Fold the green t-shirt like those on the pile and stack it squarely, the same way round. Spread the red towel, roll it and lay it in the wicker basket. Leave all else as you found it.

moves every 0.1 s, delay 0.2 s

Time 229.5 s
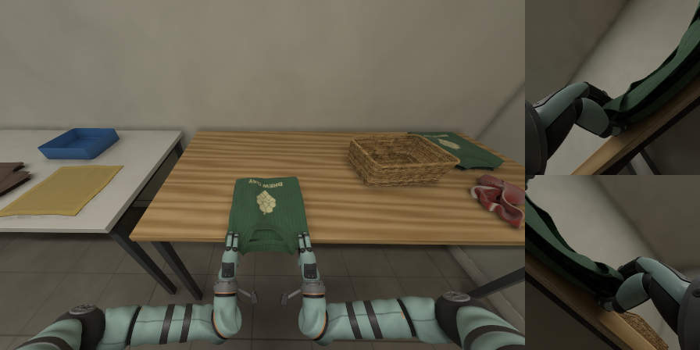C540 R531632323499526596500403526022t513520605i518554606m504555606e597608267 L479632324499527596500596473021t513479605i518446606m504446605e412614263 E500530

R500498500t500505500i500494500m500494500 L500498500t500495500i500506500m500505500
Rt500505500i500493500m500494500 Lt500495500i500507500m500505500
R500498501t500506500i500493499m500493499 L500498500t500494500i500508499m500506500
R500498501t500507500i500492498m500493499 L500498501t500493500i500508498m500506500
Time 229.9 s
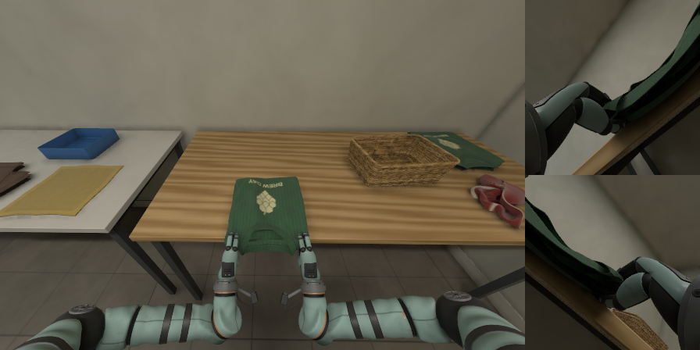C540 R531632324499526597499403526011t513525605i518548606m504548606e597607267 L479632324499526596500596474010t513475605i518452606m504452606e412614263 E500530

Ri500493498m500492499 Lt500492499i500507498m500507499
Rt501517494i499489495m500493496 Lt500493498m500503498
Rt503532486i497480490m501488493 Lt502479493i498514494m500507496
Rt505541478i495474485m502484490 Lt504467485i496522489m501511493
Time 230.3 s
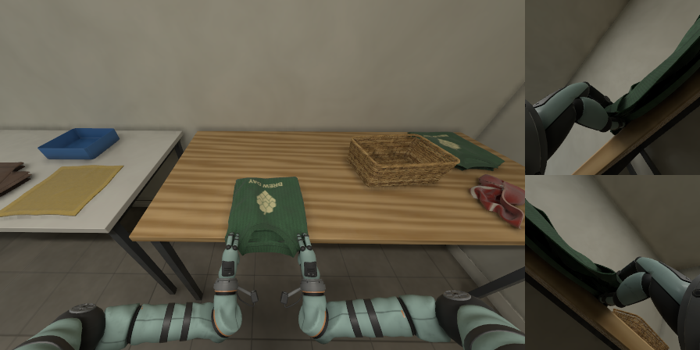C540 R531632324499526597500403526005t513525606i518543606m503544607e597607268 L479632325499526596500596474005t512474606i519457606m504457607e412614263 E500530

Lt506460478i497527484m501514492
hold
hold
hold
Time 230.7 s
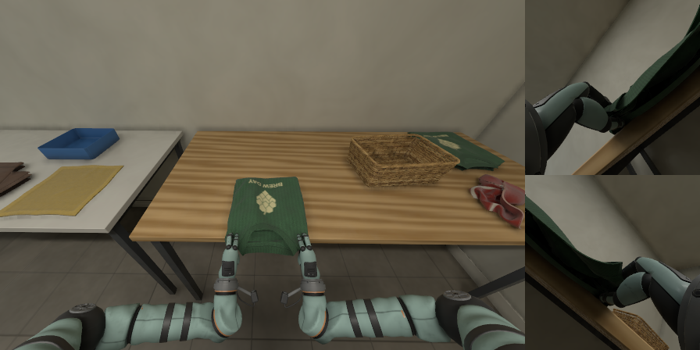C540 R531632324499526597500403526003t513527606i518542606m503543607e597607268 L479632325499526596500596474002t512472605i517457606m502458606e412614263 E500530

hold
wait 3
R500497500499500500500 L500497499499500500500
R500493500498500500500 L500494500
R500487501498500500500 L500488500498501500500
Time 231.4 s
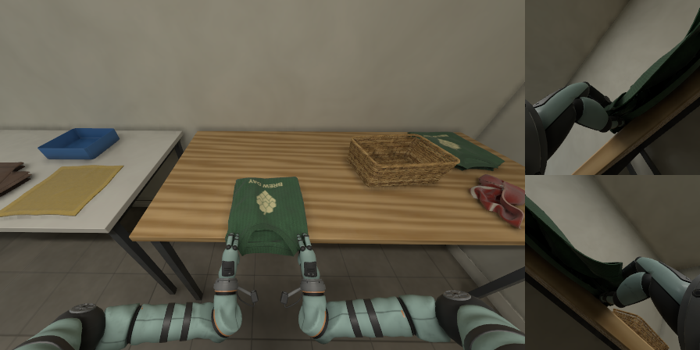C540 R531632324499526596499404526003t513527605i518542606m503543607e597607268 L479632325499527596500596473002t512472605i518457606m504457606e412614263 E500530

R500482502498500500500 L499482500497501500500
R500478503496500500500 L499478501496500500500
R500476504495500500500e507484510 L500476502495500500500
R500475505494500500500 L500475504494500500500
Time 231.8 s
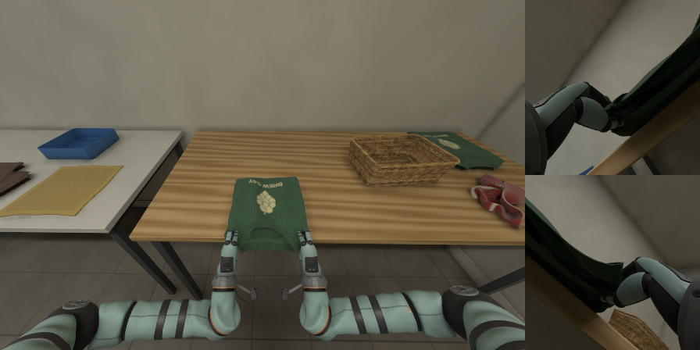C540 R531626325499531595500405531003t513527605i518542606m503543607e599605269 L479626325500531595500595469002t512472605i518457606m504457606e410612264 E500530

R500475506493501500500 L500474505494500500500e494487511
R500475506494500500500 L500474505494500500500e495487512
R500475506495500500500 L500475506494500500500e496488510
R500475507495500500500 L500475507495500500500e497489509
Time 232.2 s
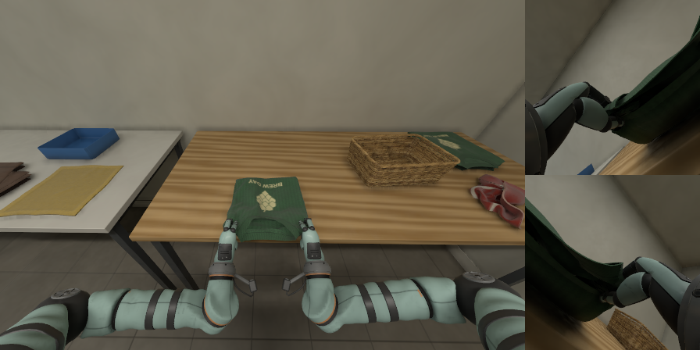C540 R531616328499540592500408540002t513527606i518542605m503543607e602598272 L479616327500540592500592460002t512472605i518457606m504457606e406607268 E500530

R499475507495500500500 L500475507496500500500e498489509
R500475506496500500500 L499475507496500500500e499490509
R500475506496500500500 L499476506496500500500e499490508
R500478506496500500500 L500478506496500500500e500491508
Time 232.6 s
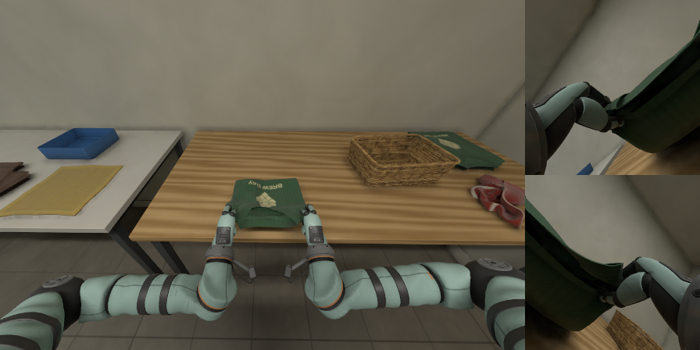C540 R531606331499547588500412547002t513527606i518542605m503543607e604591276 L479606330500547588500588453002t512472605i518457606m504457606e405602272 E500530

R500481505497500500500 L500480505497500500500e501492507
R499486503498500500500 L500486503498500500500e501494505
R500491501 L499491502e501496503
R500495499 L499495500e501498502
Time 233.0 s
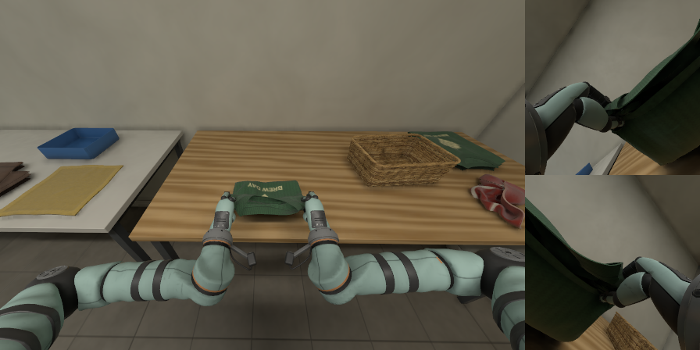C540 R531597333499552585500415552002t513527606i518542605m503542607e606585278 L479597333500552585500585448002t512472605i518457606m504457606e405598275 E500530

R500497499 L500498499500500500500e501499501
hold
hold
hold
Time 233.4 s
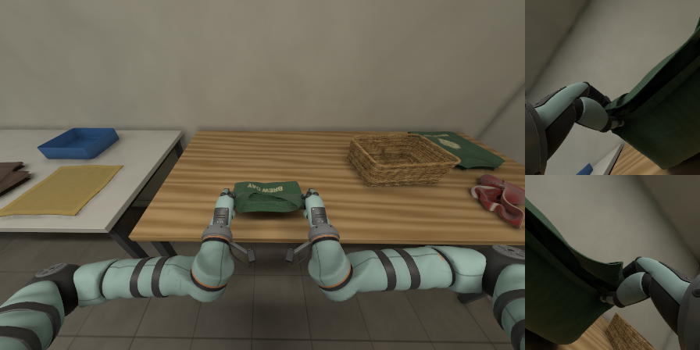C540 R531596334499553585500415553002t513527606i518542605m503542607e606584279 L479596333500553585500585447002t512472605i518457606m504457606e405597276 E500530

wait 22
R500496500499500500500 L500495500499500500500
R500492502 L500492502
R500486505499500500500 L500486504499500500500
R500482507498500500500 L499481507498500500500
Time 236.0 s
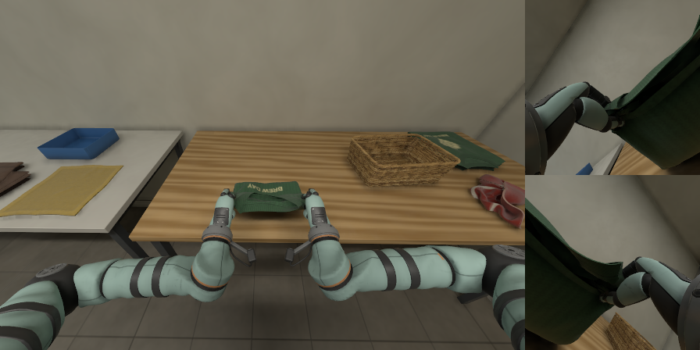C540 R531596334499553585500415553002t513527606i518541605m503542607e606583279 L479596334500553585500585447002t512472605i518458606m504458606e405597276 E500530

R499477509497500500500e500483507 L499477509497500500500e502487510
R499474510497500500500e500479509 L500474510497499500500e503485512
R500473510497500500500 L500473511497499500500
R500473510497500500500 L500473510497500500500
